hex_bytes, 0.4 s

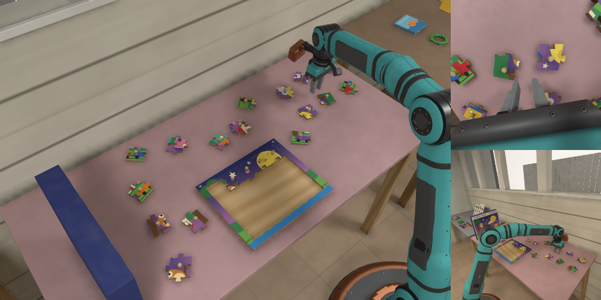R 348 1031 1209, -1 100 -1, -73 -1 -68, 26. Camera 1099, 0 76 66, 100 0 0

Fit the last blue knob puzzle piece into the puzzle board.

7AA66C8D07FD809967C49
